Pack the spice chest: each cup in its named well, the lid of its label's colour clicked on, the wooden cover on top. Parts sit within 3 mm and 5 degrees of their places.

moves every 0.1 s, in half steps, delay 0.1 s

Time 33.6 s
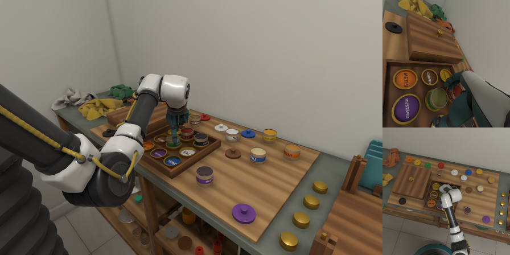C527 R485589416500600500485500599070t515504624i524588625m507588625r490541561l479539556e460561323

R548490407500468500500t500502500r500500502l500501503
R550494402501466502500r500500502l500500504
R550496402501466502500l500500503
R550496402498466501500r500500502
R547498406498466501500r500500502
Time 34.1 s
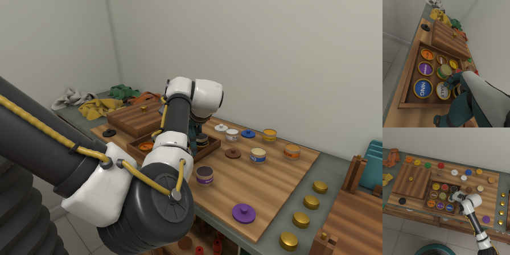C527 R499589390500600500455500590068t515505624i524588626m507588625r490541564l478539559e488546296

R543500418500470500500
R534502434501476502500r500500502
R523506452499484503500r500499501
R515506470498490501500
R506504487
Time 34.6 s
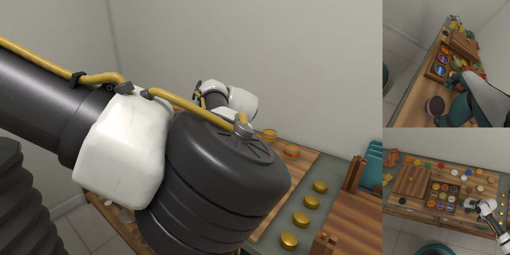C527 R506591377500600500441500581068t515505624i524588626m507588625r490540566l478539559e502525284

R501498497500498500500
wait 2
R497498499
hold
R500506500t500506500i500496500m500495500
R502520499
